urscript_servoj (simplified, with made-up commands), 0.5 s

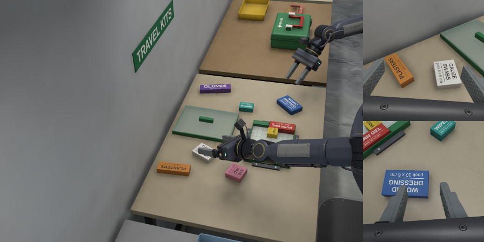R joints 92 57 93 123 122 -43 -29, 421 -251 101, 46 54 -71, 77 -64 0, 46. L joints 51 43 47 97 78 7 29, 645 261 144, 82 -41 -40, -51 -84 -18, 110. Torso joints 460. Base. Camera 398 1289 1117, 25 -73 -63, -96 -28 -6
right: servoj([1.6057, 0.9931, 1.6218, 2.1419, 2.1319, -0.7504, -0.5011])
right: rq_move(149)
left: servoj([0.8904, 0.7523, 0.8198, 1.7015, 1.3611, 0.1206, 0.5043])
left: rq_move(0)
set_torso([0.460])
set_base([0.000, 0.000, 0.0000])

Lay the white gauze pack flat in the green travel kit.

left: servoj([0.8251, 0.9660, 1.1065, 1.6015, 1.4656, -0.4284, 0.4014])
